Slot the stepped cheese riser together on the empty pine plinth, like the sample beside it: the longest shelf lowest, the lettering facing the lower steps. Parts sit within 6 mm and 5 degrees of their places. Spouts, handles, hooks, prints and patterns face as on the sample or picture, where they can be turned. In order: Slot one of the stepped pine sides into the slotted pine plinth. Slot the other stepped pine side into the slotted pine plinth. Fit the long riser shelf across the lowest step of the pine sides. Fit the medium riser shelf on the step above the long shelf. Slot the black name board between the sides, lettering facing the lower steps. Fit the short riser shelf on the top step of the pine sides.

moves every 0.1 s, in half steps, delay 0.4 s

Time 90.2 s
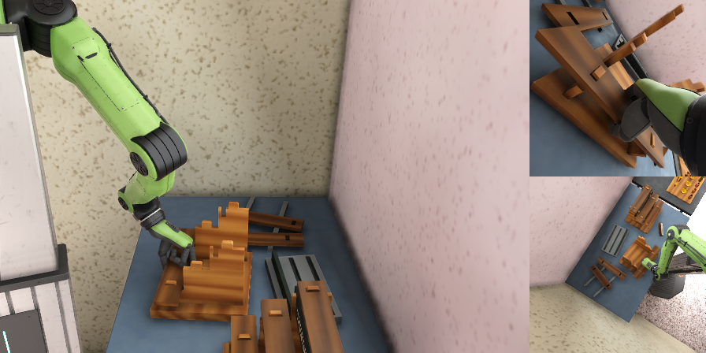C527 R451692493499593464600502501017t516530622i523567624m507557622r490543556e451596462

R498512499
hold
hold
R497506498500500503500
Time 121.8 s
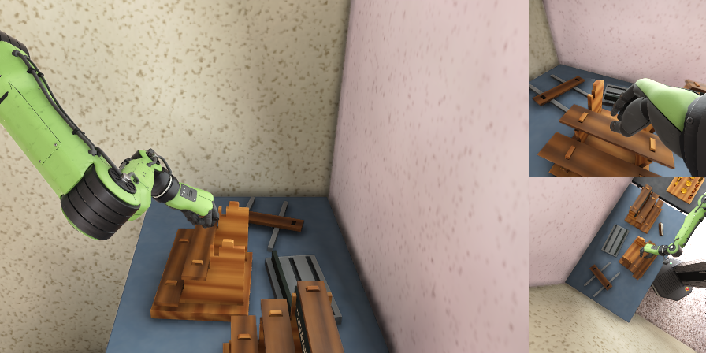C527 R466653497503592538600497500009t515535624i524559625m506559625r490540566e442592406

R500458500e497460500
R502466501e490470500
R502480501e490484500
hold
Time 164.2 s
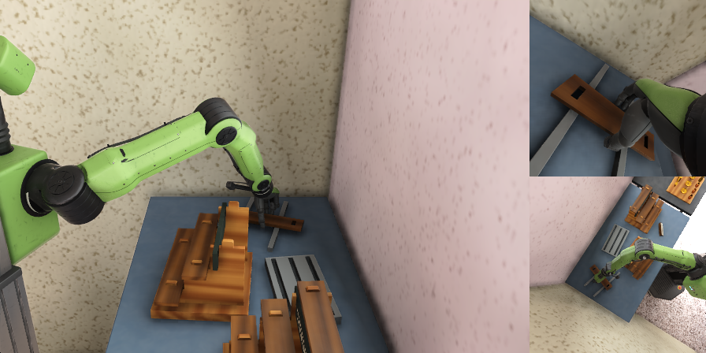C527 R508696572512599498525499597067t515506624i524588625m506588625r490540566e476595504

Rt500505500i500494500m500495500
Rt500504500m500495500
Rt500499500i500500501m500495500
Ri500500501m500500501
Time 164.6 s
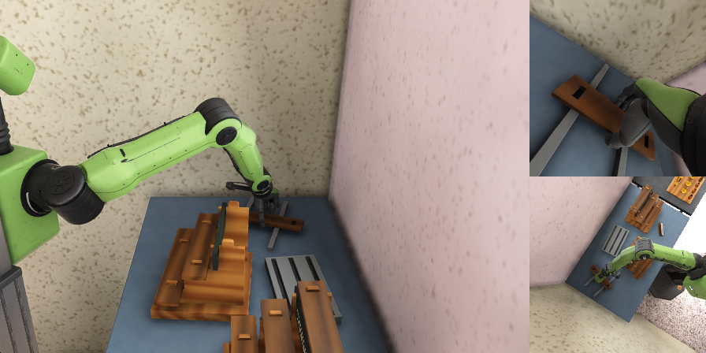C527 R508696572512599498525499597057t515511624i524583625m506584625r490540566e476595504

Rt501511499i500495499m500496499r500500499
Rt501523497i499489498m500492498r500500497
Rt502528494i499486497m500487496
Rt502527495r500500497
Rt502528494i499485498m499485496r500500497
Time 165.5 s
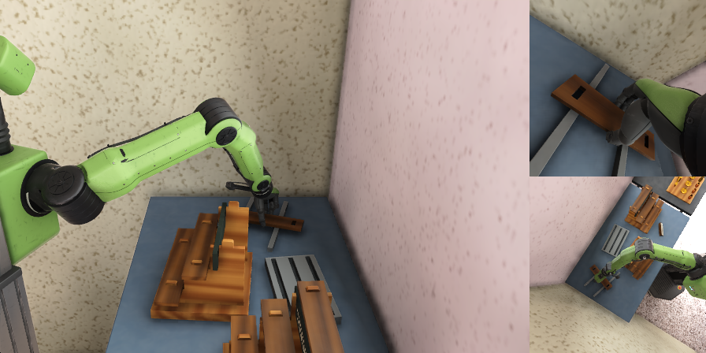C527 R508696572512599498525499597048t515515624i524578625m507579625r490540562e476595504

R500490500502500501500
R503476500505500504500
R503456500506496505500r500501499
R506440499505490506500
R508420499504480508500
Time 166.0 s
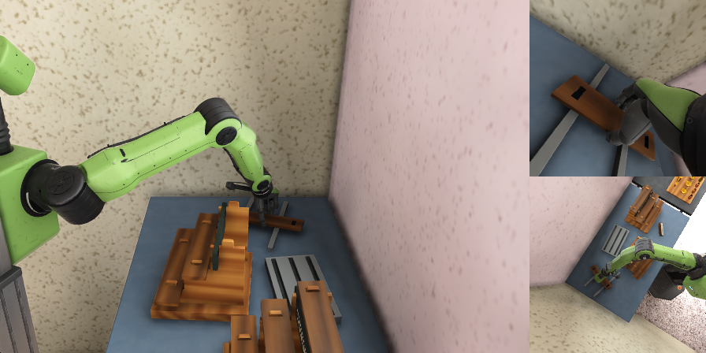C527 R508696572512599498525499597048t515515624i524578625m506578625r490541559e476595504

R510406497504472508500r500501499
R509398492502468507500
R507396488502466507500
R505396484502466504500
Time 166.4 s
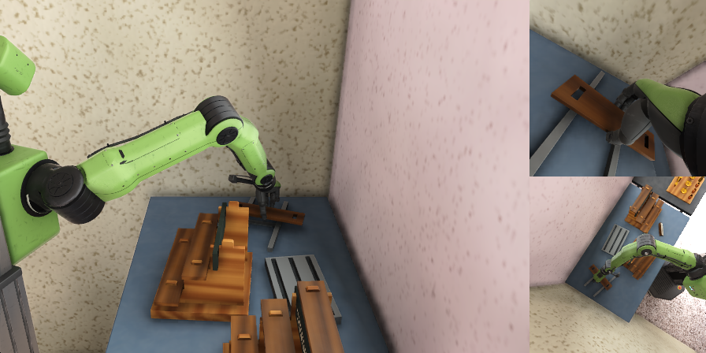C527 R508688572509600502521497598048t515515624i524578625m506578625r490542557e477592499

R503400480502468504500
R501414481502474501500
R500430483500478500500
R498450489500486500500
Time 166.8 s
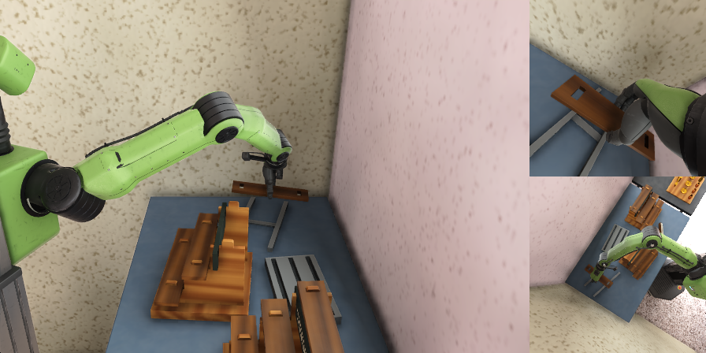C527 R510667571503600505499495600048t515515624i524578625m506578625r490543556e477586490

R499468494500492500500
R500484497
hold
hold
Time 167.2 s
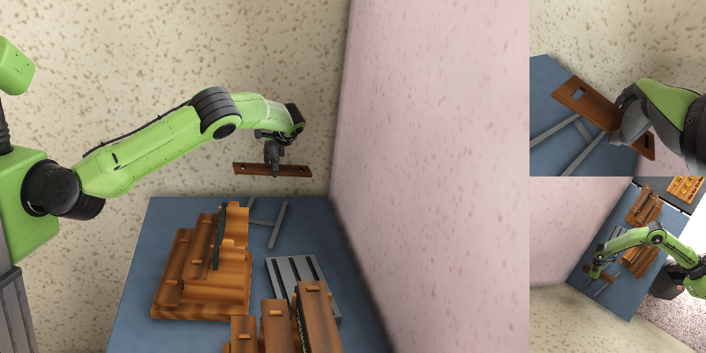C527 R510648567500600507479493598048t515515624i524578625m506578625r490543556e476582485

hold
R498500499 B497500500
B487500501
B473500502
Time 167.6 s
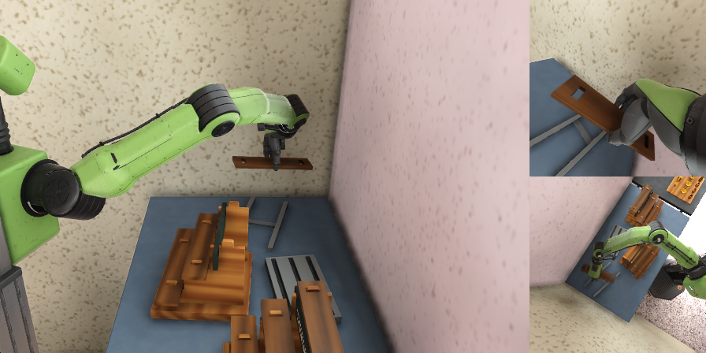C527 R510644566500600507476493597048t515515624i524578625m506578625r490543556e475581485

B460500502
B449500502
B442500503
B439500504
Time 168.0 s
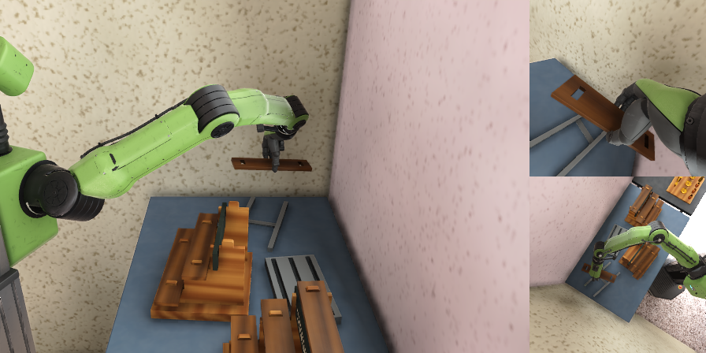C527 R509645564500600506475494597048t515515624i524578625m506578625r490543556e475581483

B438500504
B441500503
B448500503
B458500503
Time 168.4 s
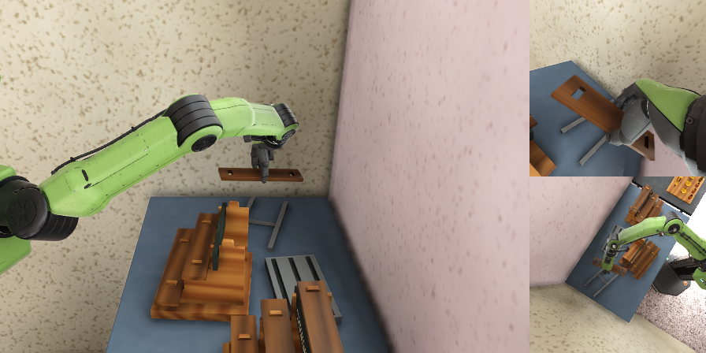C527 R501644543500600507475493596048t515515624i524578625m506578625r490543556e468581465

B469500502
B483500501
hold
hold
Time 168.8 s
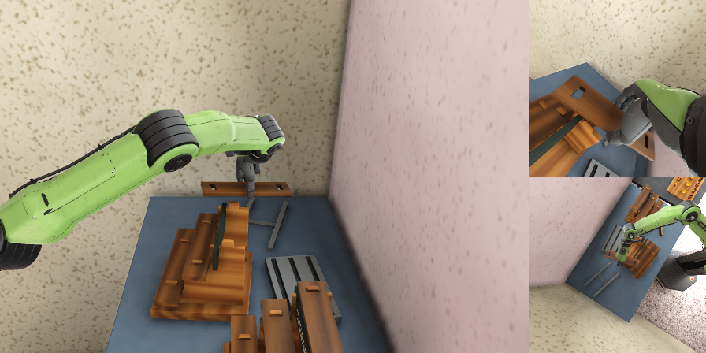C527 R492644521500600507474493596048t515515624i524578625m506578625r490543556e460581442

hold
hold
hold
R498498496500496500500
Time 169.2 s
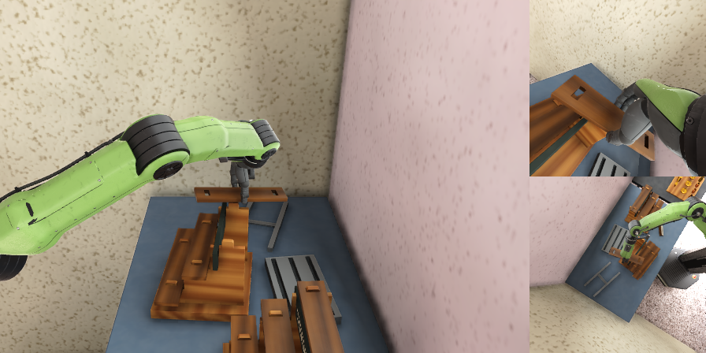C527 R490644516500600507473493596048t515515624i524578625m506578625r490543556e457581434

R496498495500490497500
R495496486500482497500
R493492480499476494500
R493492475498468493500
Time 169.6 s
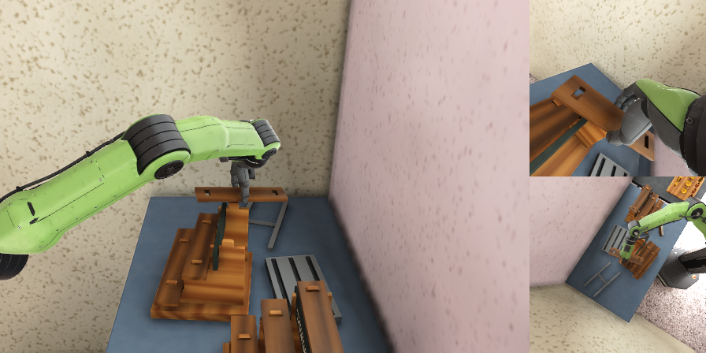C527 R490644516500600507473493596048t515515624i524578625m506578625r490543556e457581434

R493494472496460492500
R491496471496456492500
R490498470498456493500
R491498468499456494500
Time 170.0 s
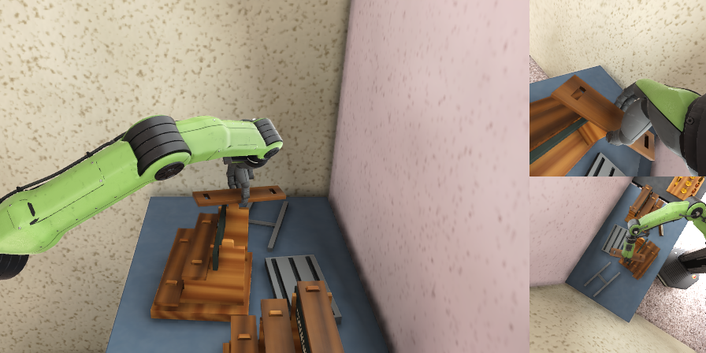C527 R489643513502600507459495591048t515515624i524578625m506578625r490543556e457581434

R493500470499456494500
R493498472499456494500
R493498472500454497500
R493500472501456498500
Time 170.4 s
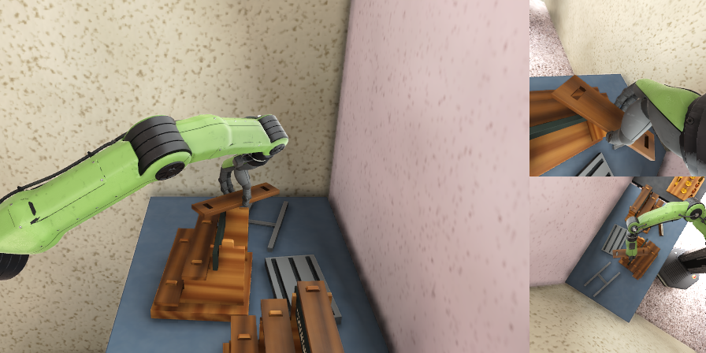C527 R487643506506600506432500574048t515515624i524578625m506578625r490543556e458582435

R492502474500456500500
R493504475502456501500
R495506479502458501500
R495508484502464501500
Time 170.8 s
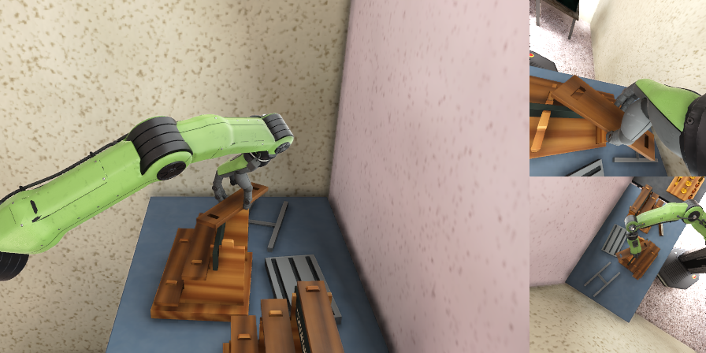C527 R486643500507599508412502547048t515515624i524578625m506578625r490543556e458583437

R497510488502470501500
R497508490500478503500
R499506494500486503500
R498502499500494500500
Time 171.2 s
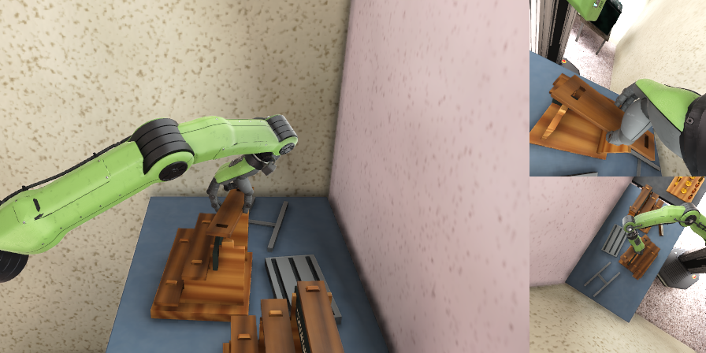C527 R485644496503599512402501518048t515515624i524578625m506578625r490543556e458585441

hold
hold
hold
R502506501
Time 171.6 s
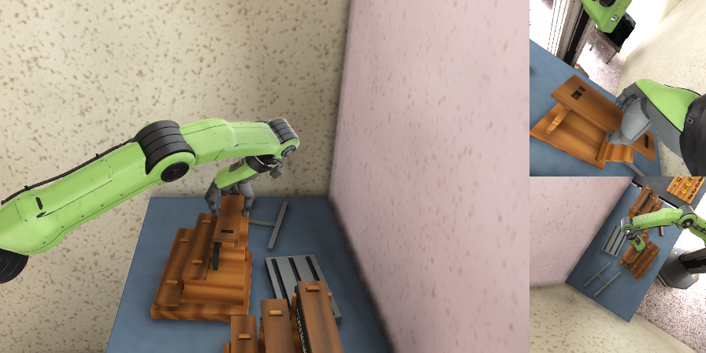C527 R485646494500599513400499503048t515515624i524578625m506578625r490543556e458587444

R500512503
R500516503498498499500
R500514503
R500508500500500500500
R500504497
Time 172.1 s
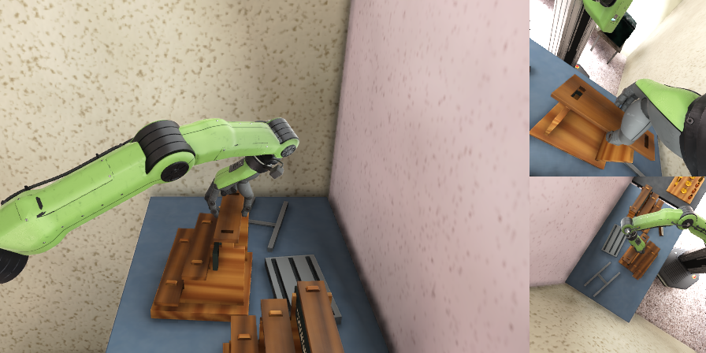C527 R485646494500599512400500503048t515515624i524578625m506578625r490543556e458588444

Rt503529493i498486498m500487497
R500502497
R499502502
R499502502
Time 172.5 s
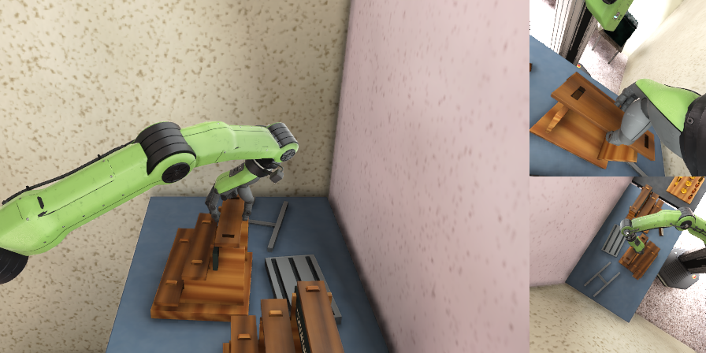C527 R485649495500599512400500502048t515515624i524578625m506578625r490543556e458589445

R499502502
R499504502
hold
R500504500
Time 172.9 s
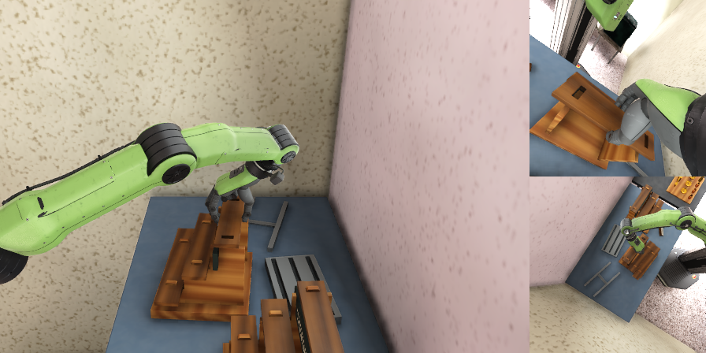C527 R485650494500599512400500503048t515515624i523578626m506579625r490543556e458589445

hold
hold
hold
hold
R498500499
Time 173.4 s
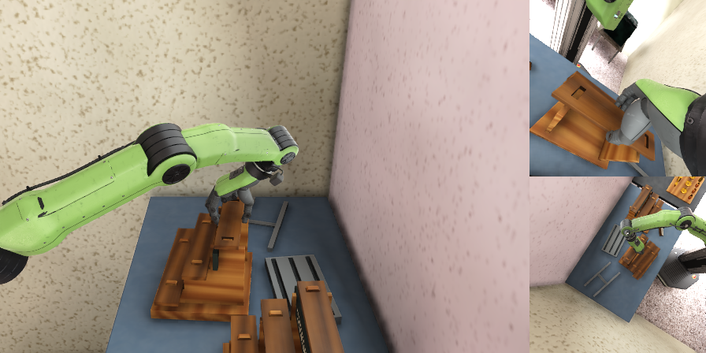C527 R485651495500599512400500502048t515516624i523578626m506579626r490543556e458589445

R498502499
R500504500e500506500
R500506500e500510500
R500508500e500510500
R500508500e500508500
R497508500e500508500
R498508499e500508500
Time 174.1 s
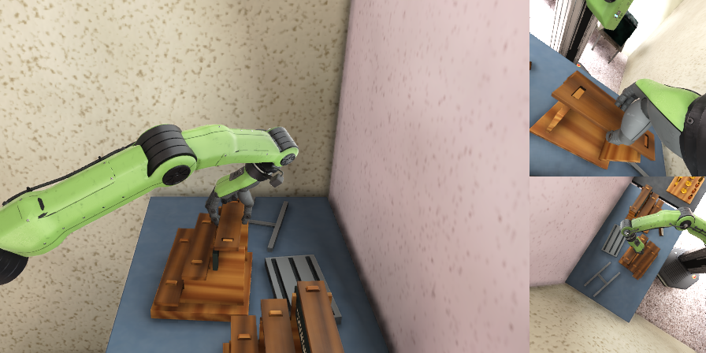C527 R485651495500599512400500502048t515516624i523578626m506579626r490543556e458590445

R500512500e500510500
R500514500e500510500
R500514500
R500516500
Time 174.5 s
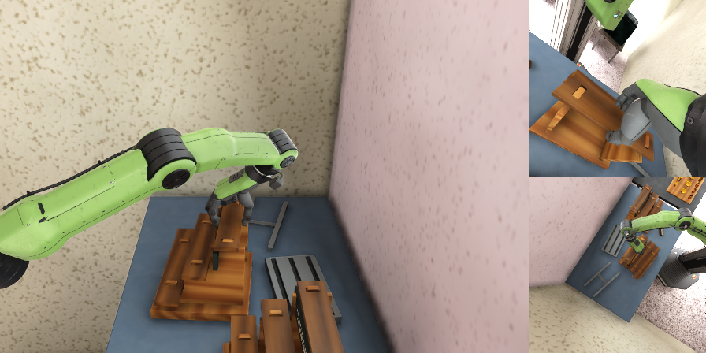C527 R485653495500599512400500503048t515515624i523578626m506578625r490543556e458592445

hold
hold
R502514501
hold
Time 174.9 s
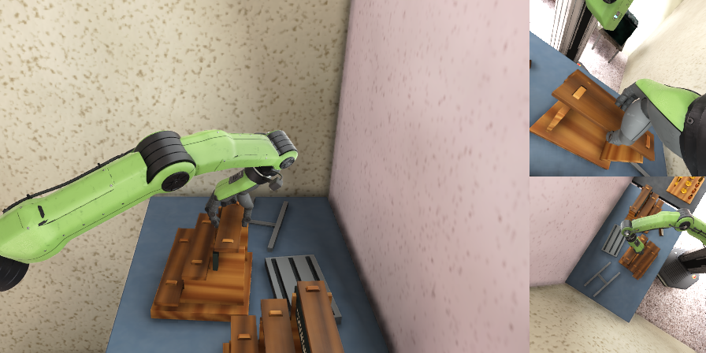C527 R485653494500599512400500503048t515515624i523578625m506578625r490543556e458593445

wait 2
R502516501
R502518501e502510501
R502520501e502514501
R502524501e500516503
R503526502
R503528502
hold
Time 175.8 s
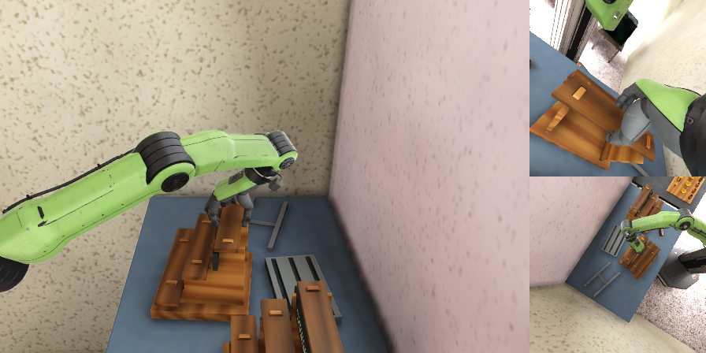C527 R484653494500599513400500503048t514514624i523577625m506577625r490543556e458593445

R504502501500500500500
hold
Rt503529494m500488497
hold
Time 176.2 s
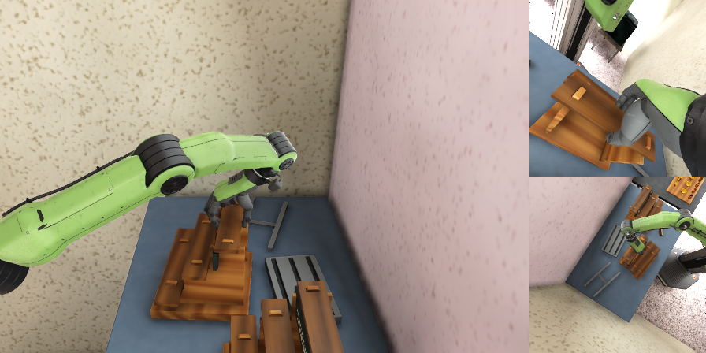C527 R484653494500599513400500503048t514513624i522576625m506576624r490543556e458594444

hold
R500504503
R500502503
R500500503t502522496i500489498m500490497
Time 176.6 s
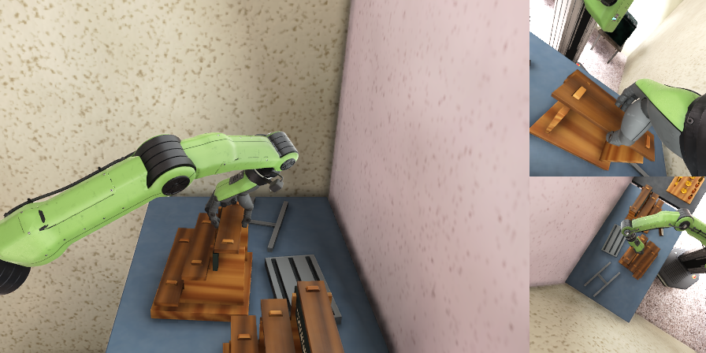C527 R485653494500599513400499503048t514514624i523577625m506578625r490543556e458594444

R499500502498498499500t500507499i500496499m500496499
R499500502t500499500i500501500m500501500
Rt500498500i500502500m500502500
Rt500498500i500504500m500504500
Rt500497500i500504500m500504500
Rt500491500i500509500m500509500r500498504
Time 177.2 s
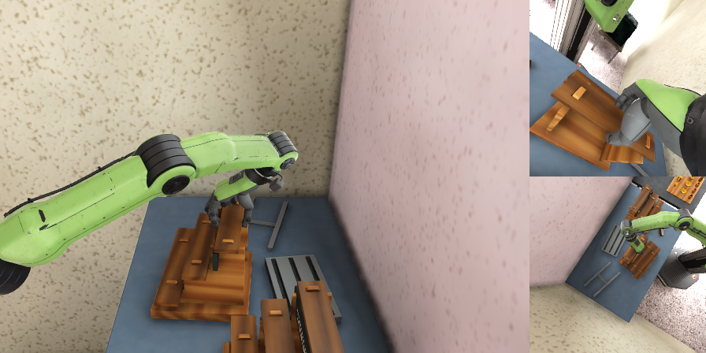C527 R484653494500599512400499502050t515513624i523578625m506578625r490543556e458594444

Rt500493500m500507500r500499505
Rt500496500r500499505
Rr500499506
Rt500501500r500499505
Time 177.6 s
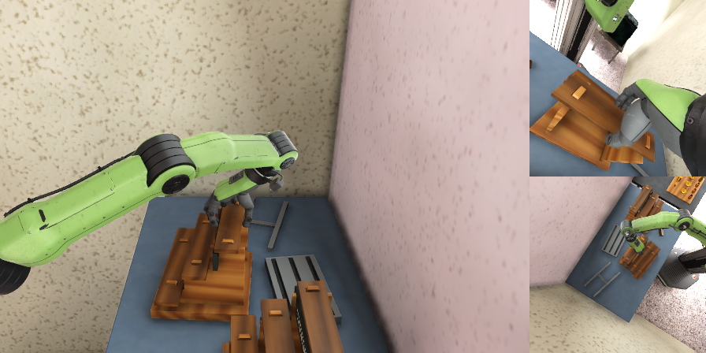C527 R485653494500599512400500502058t515510624i523582625m506582625r490543556e458594445

hold
hold
R499490502r500500501
R499478502t500497500i500504500m500504500
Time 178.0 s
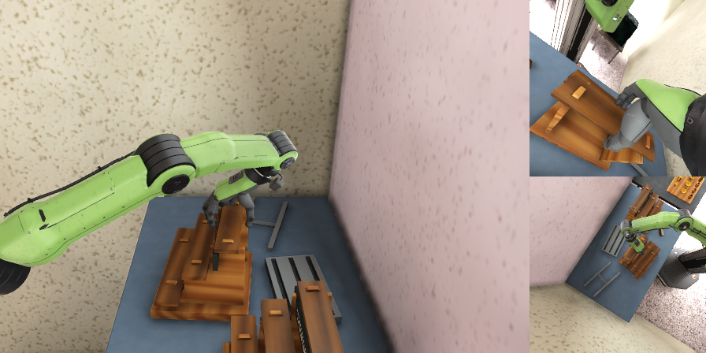C527 R485653494500599512400500502070t515504624i523589625m506588625r490541563e458594445

R499464502500500497500t500488500i500512500m500512500
R496452499t501484499i500516499m500517500
R480444490499500504500
R464442478499500512500
R448454467496500519500
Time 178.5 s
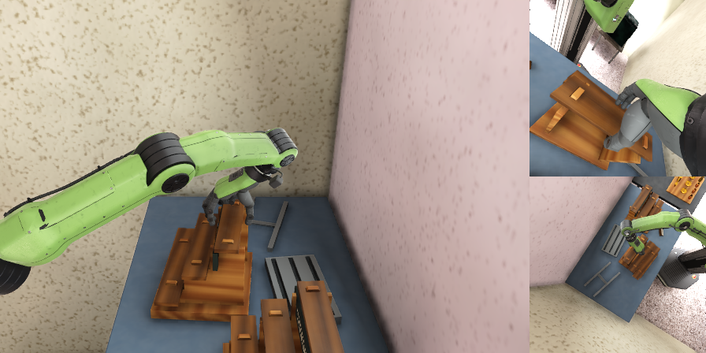C527 R484651495500599512400500502071t514504624i523590625m506589625r490540566e457593445

R437468461493498522500
R440480466495496521500
R451486472498496516500
R465490480499498512500
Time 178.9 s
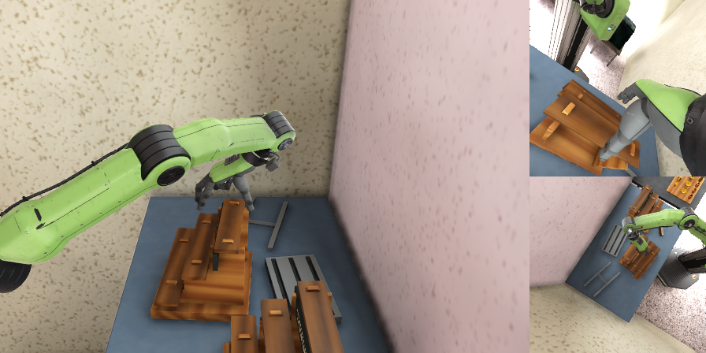C527 R480640493497599512400497502096t515488623i523606624m506606625r490541566e456588442

R478494486497498508500
R490498493
R497500498
hold
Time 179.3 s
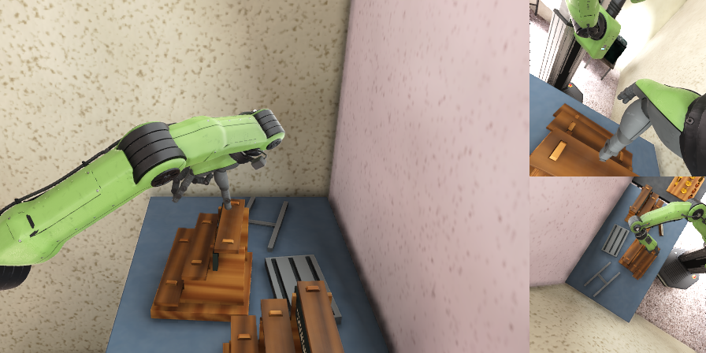C527 R468634486483598508401483500096t515488623i523606624m506606625r490541566e456584432

hold
hold
hold
hold
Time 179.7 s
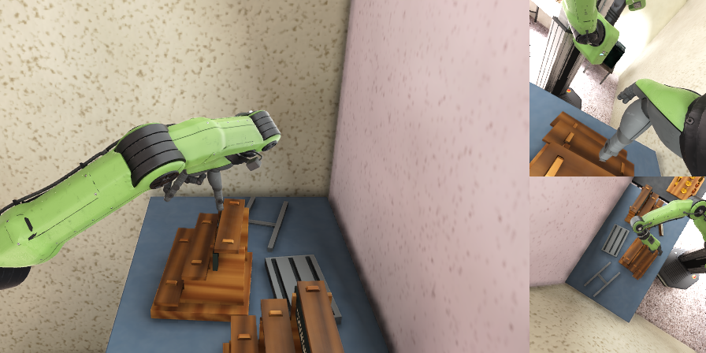C527 R465634484480598507402480499096t515488623i523606624m506606625r490541566e456583429

hold
hold
hold
hold
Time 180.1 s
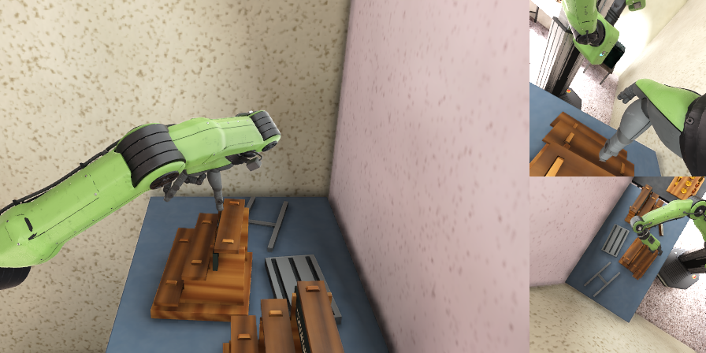C527 R465634484480598507402480499096t515488623i523606624m506606625r490541566e456583429

hold
hold
hold
hold
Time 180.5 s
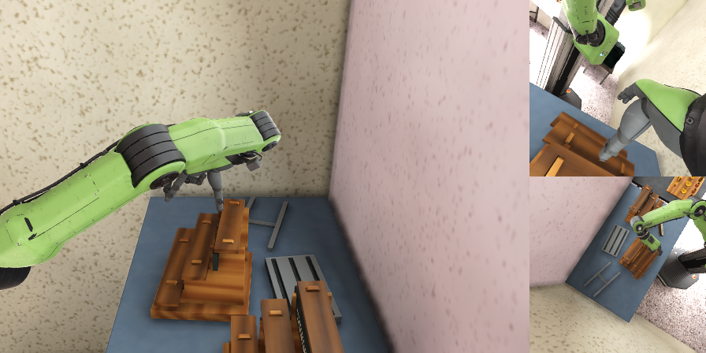C527 R465634484480598507402480499096t515488623i523606624m506606625r490541566e456583429

done
